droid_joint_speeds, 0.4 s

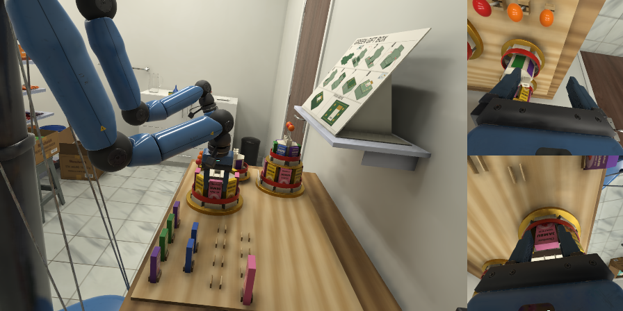R joints -30 14 91 6 -100 -48, 471 32 112, 3 13 -99, -98 19 0, 51. L joints 34 14 99 17 -96 -43, 526 434 165, 39 -9 -91, 24 97 0, 92. Torso joints 801. Base. Camera 339 -821 523, 20 92 -33, 98 -17 11

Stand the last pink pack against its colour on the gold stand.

[0.00, 0.03, 0.14, 0.00, -0.16, 0.02, 0.46, 0.00, 0.00, 0.00, 0.00, 0.00, 0.00, 0.02, 0.000, 0.000, 0.000, 0.000]
